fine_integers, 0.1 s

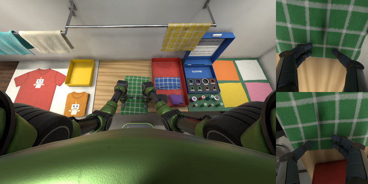R 368 -68 17, 1 0 -100, 100 -7 1, 52, tips 0 -35 145, 12 34 146, -12 34 147. L 381 125 18, 2 0 -100, -100 7 -2, 52, tips 0 35 146, 12 -34 146, -12 -34 146. Base. Head 0 69. Camera 88 0 1015, 36 0 -93, 0 -100 0
36778,-6764,1730,22953,21312,147,5220,0,-3542,14516,1152,3405,14624,-1151,3371,14656,38091,12450,1802,-21346,22842,-272,5198,0,3530,14561,1152,-3365,14647,-1151,-3390,14643,0,0,0,5,11990

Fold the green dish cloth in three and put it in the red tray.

37011,-6805,1482,22956,21284,254,2775,0,-1828,14117,1151,2087,14375,-1151,2051,14407,38327,12454,1545,-21315,22783,-384,4339,0,3037,14518,1151,-2992,14647,-1151,-2993,14643,-1,5,1,25,11971
